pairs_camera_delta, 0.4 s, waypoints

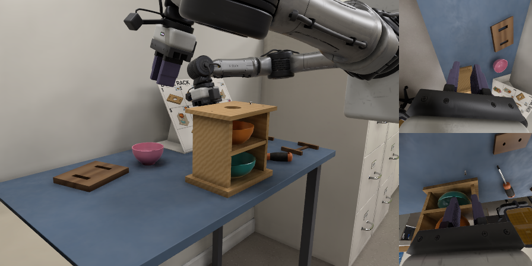R 39 -50 1089, 21 98 3, 69 -16 71, 26. L -78 -118 686, -30 91 28, -49 -40 77, 26. Base. Camera 368, 1 -97 -24

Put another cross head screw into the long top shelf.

R: position x=+21 y=+107 z=+8 rotation rx=-2.9 ry=+0.7 rz=-3.0 | L: position x=+0 y=+0 z=+0 | base forward=+0 left=+0 turn_left=+0.0
